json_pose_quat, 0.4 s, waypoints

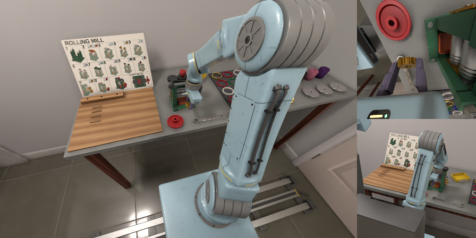R 471 -1 94, 1 14 -99, 100 1 1, 37. Base. Camera 14 166 556, 61 -16 -78, -25 -97 0
{"arm": {"position": [0.471, -0.001, 0.094], "rotation": [0.047, -0.701, -0.709, -0.054], "gripper": 0.037}, "base": [0.000, 0.000, 0.000]}

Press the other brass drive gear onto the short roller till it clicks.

{"arm": {"position": [0.502, -0.082, 0.094], "rotation": [0.200, -0.664, -0.686, -0.222], "gripper": 0.001}}
